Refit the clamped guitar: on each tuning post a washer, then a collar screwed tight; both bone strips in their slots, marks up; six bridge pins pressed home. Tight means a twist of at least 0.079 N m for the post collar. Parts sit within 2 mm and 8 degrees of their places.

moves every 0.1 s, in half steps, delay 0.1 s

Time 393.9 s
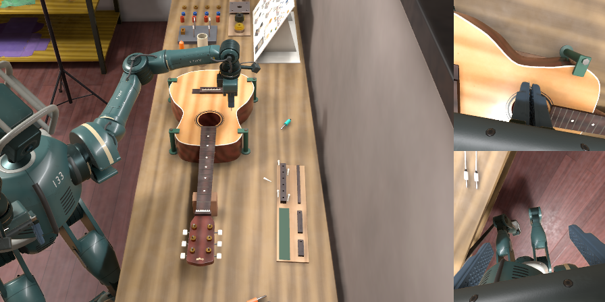C544 R376754427499600501424500435110e304718416 L495798615501600500497500400003e423758611

L442498593e455504511
L440496592e463502509
L442498589
L447500585
L454502575
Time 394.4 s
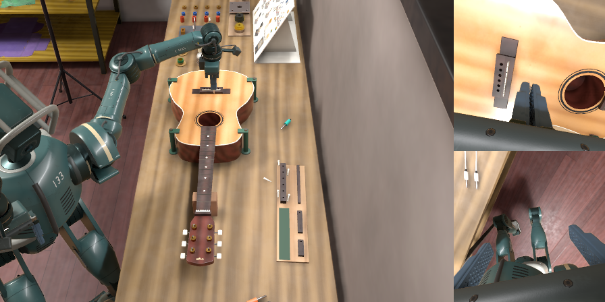C544 R376754427499600501424500434110e304718416 L481798637501600499497499400003e411759614

L466508552502500501500
L480512530
L491508513
hold
hold
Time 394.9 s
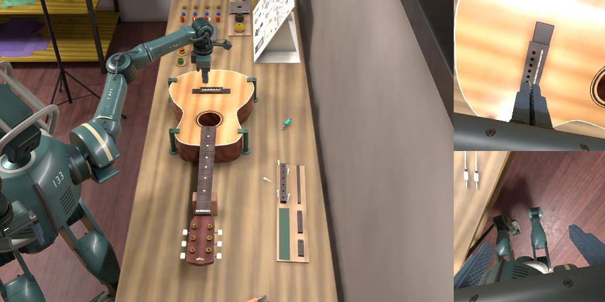C544 R376754427499600500424500435110e304718416 L473800650501600500497500400003e408760614

hold
L496508502
L491516503
L492522505
L498522503
L500522500
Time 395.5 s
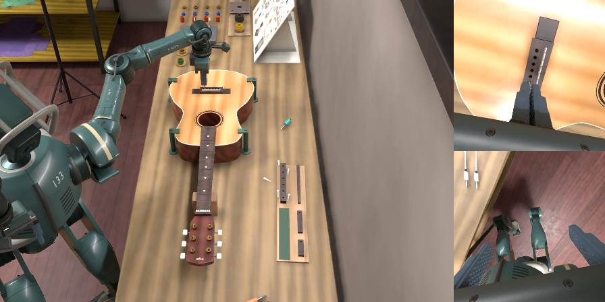C544 R376754427500600500424500434110e304718416 L471803650501600500497500400003e406761615

L500518500
L501512503
hold
hold
hold
L502500501500500500511
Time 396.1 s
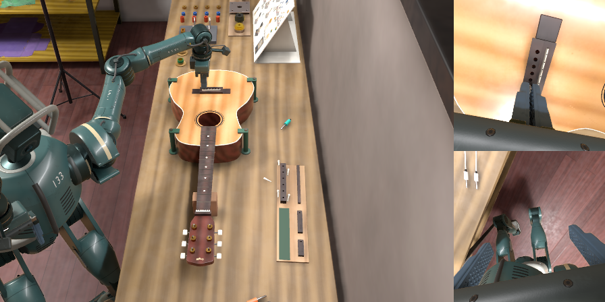C544 R376754426500600501424500435110e304718416 L471807650500600500497500400003e406763615

hold
hold
hold
L500496500
L500488500
